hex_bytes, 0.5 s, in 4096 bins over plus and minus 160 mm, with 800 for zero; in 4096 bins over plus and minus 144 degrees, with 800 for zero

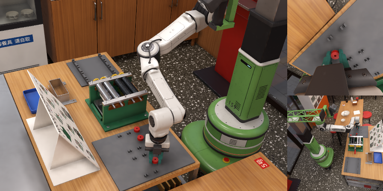R 118 1109 1003, 0 100 0, -100 0 3, 26. Base. Camera 1953, 4 61 79, 100 -6 0

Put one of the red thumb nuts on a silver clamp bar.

7C28314B58058057EAFEB800800800
